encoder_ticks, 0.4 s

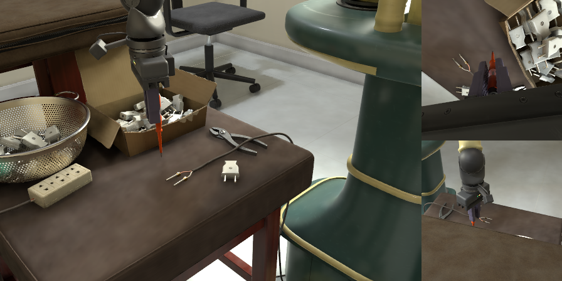R joints -95 55 -35 105 52 37 140, 223 462 100, 0 0 -100, 92 -39 0, 14. Torso joints 513. Camera -411 885 464, 65 -58 -49, -68 -74 -2
969,2679,1648,3241,2641,2470,3645,14,513

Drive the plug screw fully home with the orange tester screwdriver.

985,2628,1711,3268,2546,2430,3381,5,513
